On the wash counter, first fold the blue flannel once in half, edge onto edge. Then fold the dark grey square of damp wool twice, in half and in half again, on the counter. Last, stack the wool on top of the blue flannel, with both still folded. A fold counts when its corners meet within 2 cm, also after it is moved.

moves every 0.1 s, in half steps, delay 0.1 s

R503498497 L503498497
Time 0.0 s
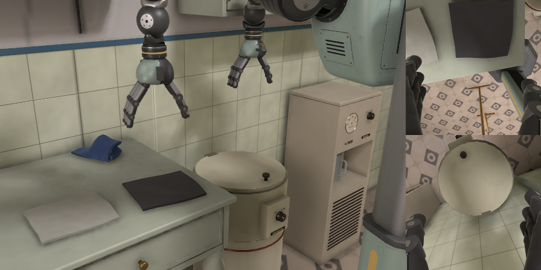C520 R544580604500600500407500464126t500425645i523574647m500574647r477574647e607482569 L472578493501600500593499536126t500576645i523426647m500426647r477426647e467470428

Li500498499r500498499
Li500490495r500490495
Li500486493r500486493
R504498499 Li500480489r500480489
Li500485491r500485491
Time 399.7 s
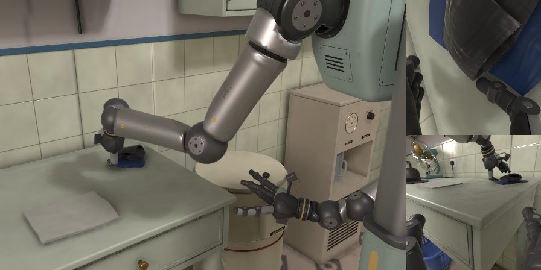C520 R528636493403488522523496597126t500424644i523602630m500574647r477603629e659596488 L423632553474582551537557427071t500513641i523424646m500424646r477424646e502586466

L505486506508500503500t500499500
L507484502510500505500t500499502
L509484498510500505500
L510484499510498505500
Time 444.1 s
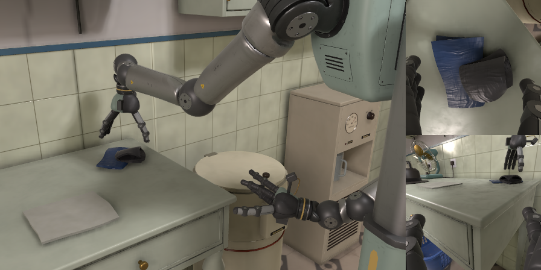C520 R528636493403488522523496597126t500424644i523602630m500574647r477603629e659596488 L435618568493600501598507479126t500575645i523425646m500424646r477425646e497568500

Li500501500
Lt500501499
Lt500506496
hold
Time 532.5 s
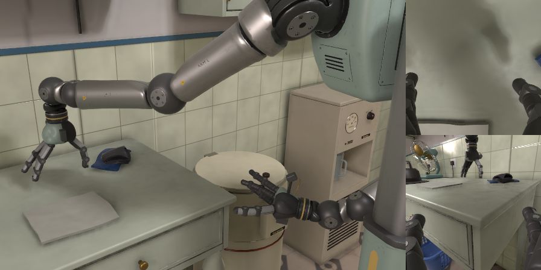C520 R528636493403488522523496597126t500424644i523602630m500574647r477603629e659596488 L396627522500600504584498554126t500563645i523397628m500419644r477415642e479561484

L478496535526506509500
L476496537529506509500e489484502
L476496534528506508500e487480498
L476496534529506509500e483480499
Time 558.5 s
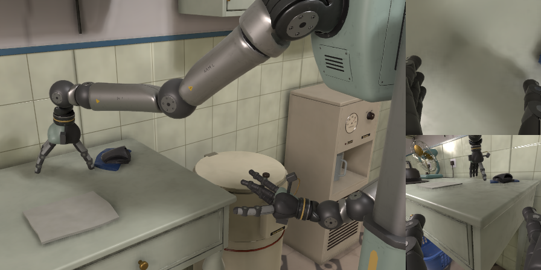C520 R528636493403488522523496597126t500424644i523602630m500574647r477603629e659596488 L394629531486598511597512522126t500578644i523426646m500426647r477426647e485566488

Le494476526
L504496499e492470528
Le488464529
Le485460529
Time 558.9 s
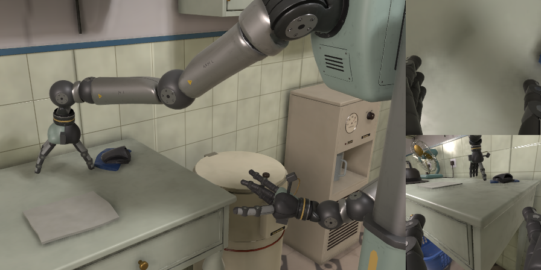C520 R528636493403488522523496597126t500424644i523602630m500574647r477603629e659596488 L394629531485598511597512523126t500578644i523426646m500426647r477426647e484559495

L503496500e484454527
Le480450523
Le478448517
Le475448511
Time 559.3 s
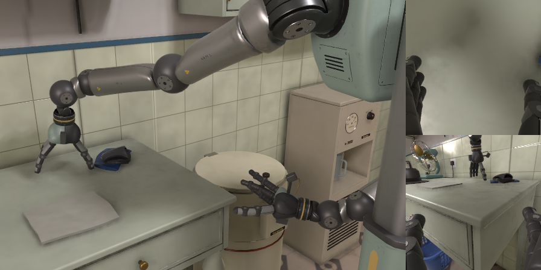C520 R528636493403488522523496597126t500424644i523602630m500574647r477603629e659596488 L394629531485598511597512523126t500578644i523426646m500426647r477426647e480550500

L504494499e474450504
Le471452494
Le468452488
Le466454479
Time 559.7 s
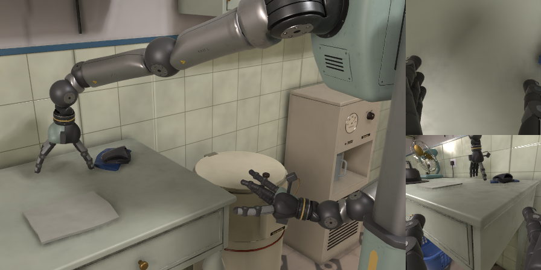C520 R528636493403488522523496597126t500424644i523602630m500574647r477603629e659596488 L394629531485598510597512523126t500578644i523426646m500426647r477426647e475540500

L505476496501502502500e485470495
L508444488e514486528
L513426478500500500500
L516424473
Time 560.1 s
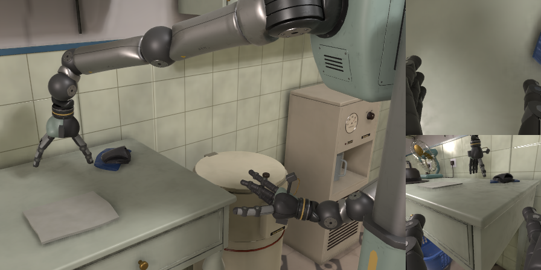C520 R527636492403488522523496597126t500424644i523602630m500574647r477603629e659596488 L394622529485598511597512522126t500578644i523426646m500426647r477426647e475536502

L516426470
L516432470e513486521
L517432467501500502500e512450535
L525436465e518426545
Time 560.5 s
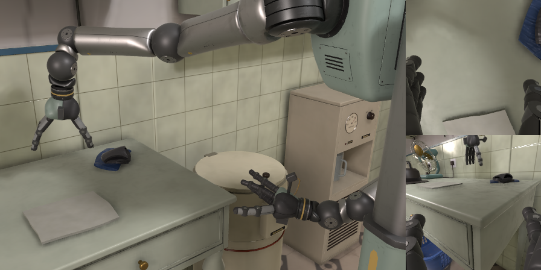C520 R528636493403488522523496597126t500424644i523602630m500574647r477603629e659596488 L398606522484598512597513522126t500578644i523426646m500426647r477426647e481532512

L540440463e522426544
L547444459e526432539
L551446458e527432535
L554448456e529432530
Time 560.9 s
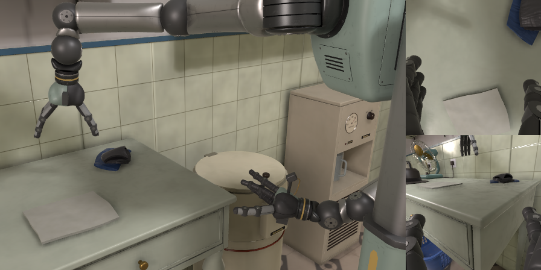C520 R528636493403488522523496597126t500424644i523602630m500574647r477603629e659596488 L407594514485598512597512522126t500578644i523426646m500426647r477426647e488516522

L547460462e525442523
L524478479e511468509
hold
hold
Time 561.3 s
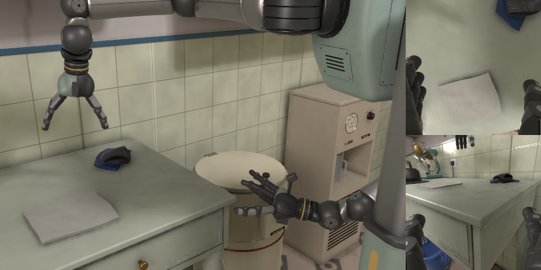C520 R528636492403488522523496597126t500424644i523602630m500574647r477603629e659596488 L414589509485598512597512522126t500578644i523426646m500426647r477426647e491508525

hold
L503498497
hold
hold
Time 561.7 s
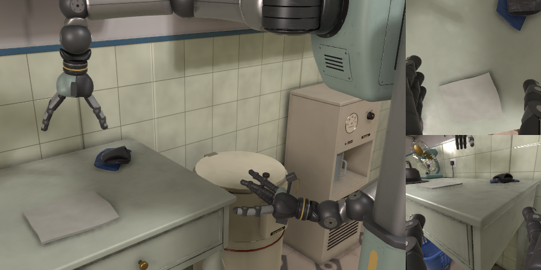C520 R528636493403488522523496597126t500424644i523602630m500574647r477603629e659596488 L413589509485598511597512522126t500578644i523426646m500426647r477426647e491508525

hold
hold
hold
hold
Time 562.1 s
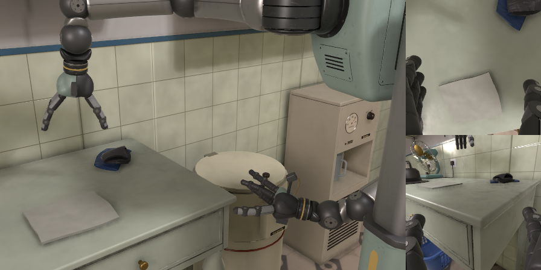C520 R528636493403488522523496597126t500424644i523602630m500574647r477603629e659596488 L413589509485598511597512522126t500578644i523426646m500426647r477426647e491508525

hold
hold
hold
hold
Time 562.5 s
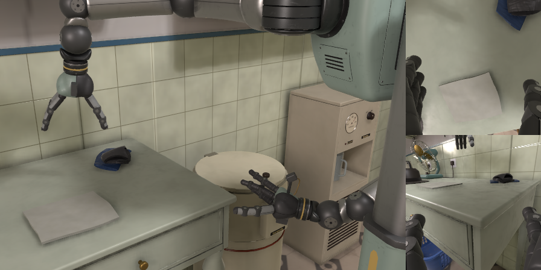C520 R528636493403488522523496597126t500424644i523602630m500574647r477603629e659596488 L413589509485598511597512522126t500578644i523426646m500426647r477426647e491508525

hold
hold
hold
hold
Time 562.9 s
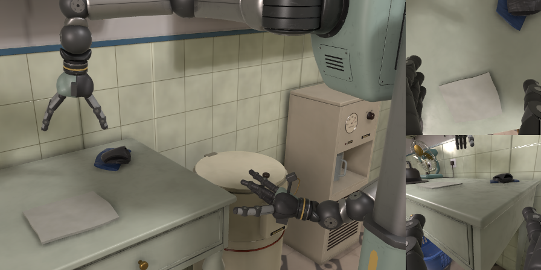C520 R528636493403488522523496597126t500424644i523602630m500574647r477603629e659596488 L413589509485598511597512522126t500578644i523426646m500426647r477426647e491508525

done
